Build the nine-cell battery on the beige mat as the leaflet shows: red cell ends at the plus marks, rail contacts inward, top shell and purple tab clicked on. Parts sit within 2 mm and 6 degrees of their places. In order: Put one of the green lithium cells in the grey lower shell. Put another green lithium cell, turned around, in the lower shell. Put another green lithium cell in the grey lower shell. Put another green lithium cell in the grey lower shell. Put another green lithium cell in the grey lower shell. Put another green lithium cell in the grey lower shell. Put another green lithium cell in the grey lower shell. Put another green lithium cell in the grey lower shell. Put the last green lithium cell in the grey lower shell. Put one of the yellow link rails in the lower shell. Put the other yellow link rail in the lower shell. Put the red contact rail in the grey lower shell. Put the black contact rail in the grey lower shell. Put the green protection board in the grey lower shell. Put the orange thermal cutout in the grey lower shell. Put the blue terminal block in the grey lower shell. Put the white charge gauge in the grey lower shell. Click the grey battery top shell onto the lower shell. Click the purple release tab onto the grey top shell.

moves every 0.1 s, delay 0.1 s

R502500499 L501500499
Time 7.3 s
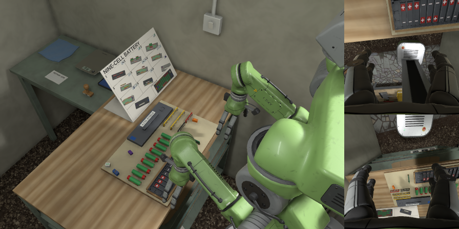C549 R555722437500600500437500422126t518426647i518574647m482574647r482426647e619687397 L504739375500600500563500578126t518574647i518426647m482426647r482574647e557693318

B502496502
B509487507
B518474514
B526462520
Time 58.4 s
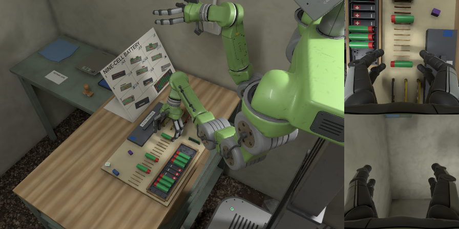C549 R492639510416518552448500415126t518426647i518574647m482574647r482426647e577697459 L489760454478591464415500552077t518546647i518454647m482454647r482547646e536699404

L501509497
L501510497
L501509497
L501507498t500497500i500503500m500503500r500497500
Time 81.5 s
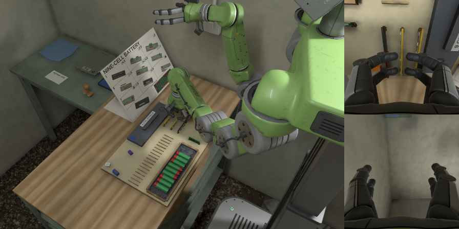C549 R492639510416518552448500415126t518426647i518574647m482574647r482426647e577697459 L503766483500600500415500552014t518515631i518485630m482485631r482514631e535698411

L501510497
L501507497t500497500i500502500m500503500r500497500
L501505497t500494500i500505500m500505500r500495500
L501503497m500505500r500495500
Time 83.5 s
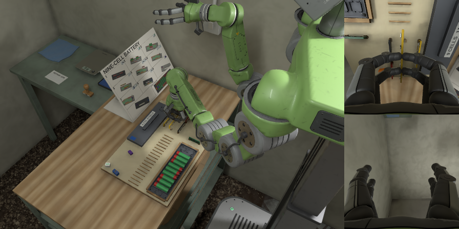C549 R492639510416518552448500415126t518426647i518574647m482574647r482426647e577697459 L499759472499600501415499552000t518508630i518493630m482493631r482508631e536703400

L487495444
L487497442
L487500442
L487501443
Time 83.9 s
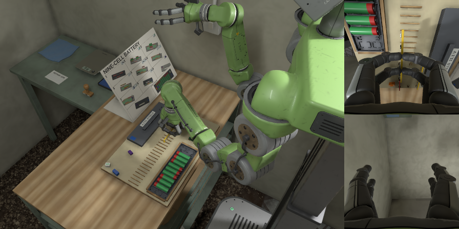C549 R492639509416518552448500415126t518426647i518574647m482574647r482426647e577697459 L494757449499600501415499552000t518508630i518493630m482493631r482508631e539708384

L486503443
L486504443
L487506444
L488508446
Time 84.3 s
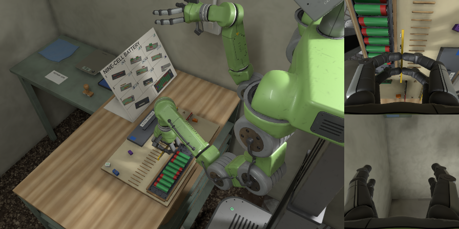C549 R492639510416518552448500415126t518426647i518574647m482574647r482426647e577697459 L488758426500600501415499552000t518508630i518493630m482493631r482508631e544711371

L489508453
L492508462
L495512475
L498517486
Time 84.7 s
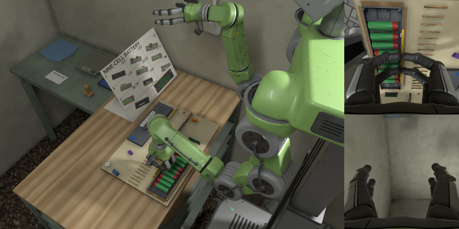C549 R492639509416518552448500415126t518426647i518574647m482574647r482426647e577697459 L484761410500600501415500553000t518508630i518493630m482493631r482508631e548712364

L499516494
L500511498
L501506500
hold
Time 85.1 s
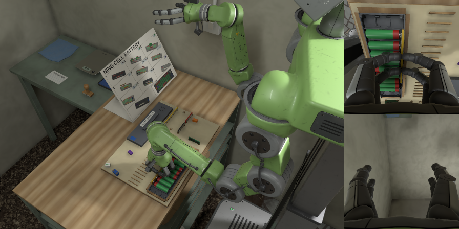C549 R492639510416518552448500415126t518426647i518574647m482574647r482426647e577697459 L483766409500600500415500552000t518508630i518493630m482493631r482508631e549713364

hold
hold
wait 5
L503501499500499499500
L504502499
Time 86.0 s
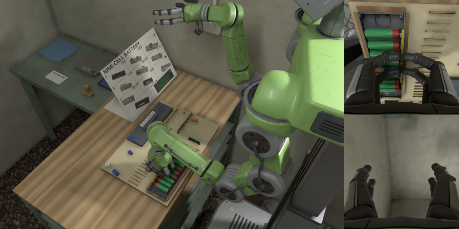C549 R492639509416518552448500415126t518426647i518574647m482574647r482426647e577697459 L483766409500600500415500552000t518508630i518493630m482493631r482508631e549713364

L503503499
L502503499
L500502500
hold
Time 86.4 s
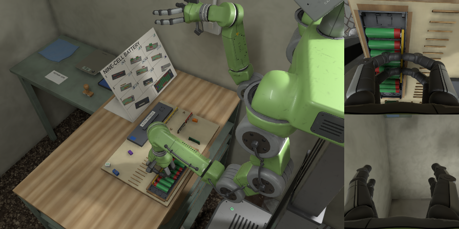C549 R492639509416518552448500415126t518426647i518574647m482574647r482426647e577697459 L484767409501600500414501552000t518508630i518493630m482493631r482508631e549713364

L500502500501500499500
L500502499502500498500
L500501498502500499500
L500501497t500497498i500506497m500507495r500492495
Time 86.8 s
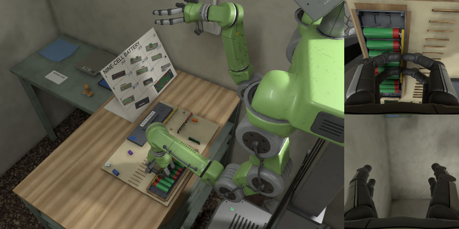C549 R492639510416518552448500415126t518426647i518574647m482574647r482426647e577697459 L483768409502600502414501552000t518508630i518493630m482493631r482508631e548714364

L501502498499500501500t500499499i500502499m500503498r500497498
L502503499498500502500t500501500i500499500m500499500r500501500
L501503500498500501500t500502500
L501502499t500503500i500497500m500497500r500503500
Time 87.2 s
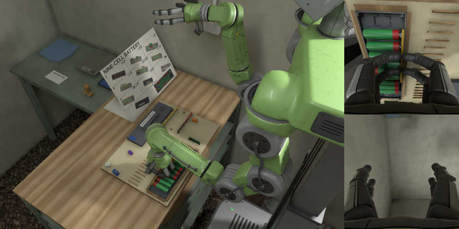C549 R492639509416518552448500415126t518426647i518574647m482574647r482426647e577697459 L483768409501600500414501552000t518508630i518493630m482493631r482508631e549714364

Lt500506500i500493500m500493500r500507500
Li500493500m500491500
hold
Lm500497500
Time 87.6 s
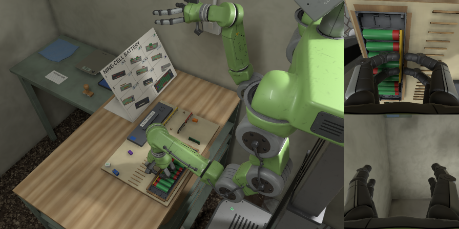C549 R492639509416518552448500415126t518426647i518574647m482574647r482426647e577697459 L483768409501600500414501552011t518514630i518487630m482486631r482514631e549714364

hold
Lt500501501m500501500
hold
L501499500
L501495500
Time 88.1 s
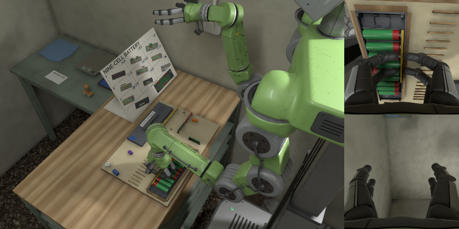C549 R492639509416518552448500415126t518426647i518574647m482574647r482426647e577697459 L483768409501600500414501552014t518515631i518485630m482485631r482515631e548714364

L502492501
L502489503
L503489511
L505491523
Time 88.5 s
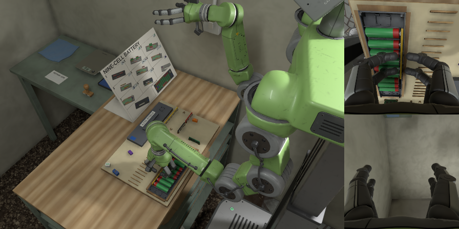C549 R492639509416518552448500415126t518426647i518574647m482574647r482426647e577697459 L483764410501600500414501552014t518515631i518485630m482485631r482515631e547713365

L506493535
L508493547
L508493554
L509494557501500501500
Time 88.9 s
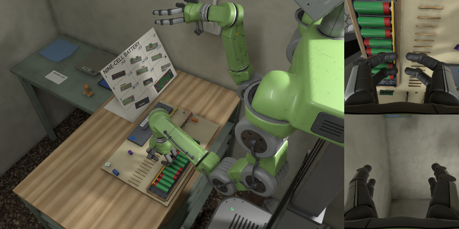C549 R492639509416518552447500415126t518426647i518574647m482574647r482426647e577697459 L486761427501600499414501552014t518515631i518485630m482485631r482515631e541711374

L509496558
L510498558
L510499559
L510500559501501500500
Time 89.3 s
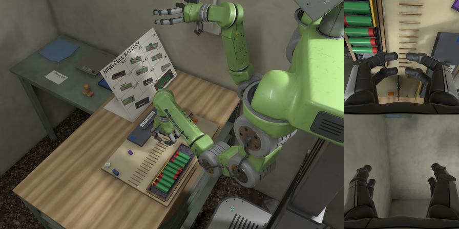C549 R492639510416518552447500415126t518426647i518574647m482574647r482426647e577697459 L489760452500600499414501552014t518515631i518485630m482485631r482515631e535706390

L509502558
L509504556
L508505550
L508504541
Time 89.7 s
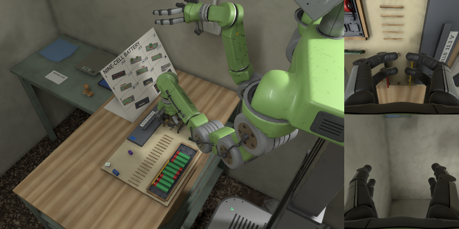C549 R492639510416518552447500415126t518426647i518574647m482574647r482426647e577697459 L493762476501600498415501553014t518515631i518485630m482485631r482515631e530696409

L506503529
L504501515
L502500504
L502500498
